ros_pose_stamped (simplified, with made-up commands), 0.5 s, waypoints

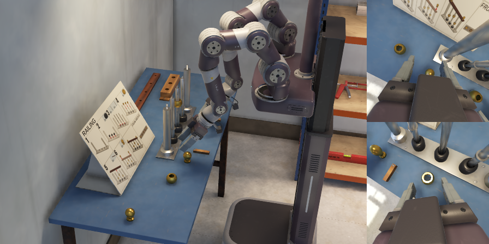R 352 48 63, 50 39 -77, 62 -78 0, 68. L 390 305 110, 61 21 -77, 32 -95 0, 68. Base. Camera -27 2129 1415, 19 -82 -54, -97 -23 1
right_pose: {position: {x: 0.3520, y: 0.0484, z: 0.0629}, orientation: {x: -0.888, y: -0.310, z: -0.321, w: 0.110}}
right_gripper: {position: 0.0683}
left_pose: {position: {x: 0.3895, y: 0.3051, z: 0.1101}, orientation: {x: -0.928, y: -0.150, z: -0.335, w: 0.057}}
left_gripper: {position: 0.0680}
base: {forward: 0.0000, left: 0.0000, turn_left: 0.000}

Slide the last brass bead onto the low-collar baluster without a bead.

right_pose: {position: {x: 0.3518, y: 0.0493, z: 0.0624}, orientation: {x: -0.888, y: -0.311, z: -0.321, w: 0.112}}
left_pose: {position: {x: 0.3780, y: 0.4083, z: 0.0618}, orientation: {x: -0.899, y: -0.274, z: -0.325, w: 0.103}}
base: {forward: 0.0001, left: 0.0000, turn_left: 0.000}
